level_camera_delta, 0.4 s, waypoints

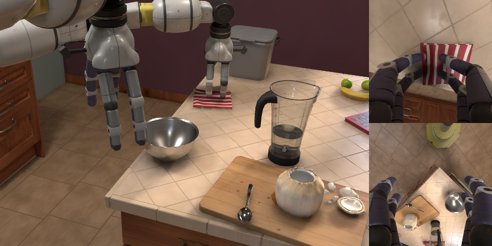R -164 525 987, 0 100 0, -40 0 92, 202, tips 29 -117 235, 29 116 235, -29 116 235, -29 -116 235. L 153 785 1740, -1 100 2, -8 2 -100, 48, tips 29 37 234, 29 -37 234, -29 -37 234, -29 36 234. Camera 816, 1 48 88, 100 -2 0

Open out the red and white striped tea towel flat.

R500500500 L500502500500500500499t500500500i500500500m500500500r500500500
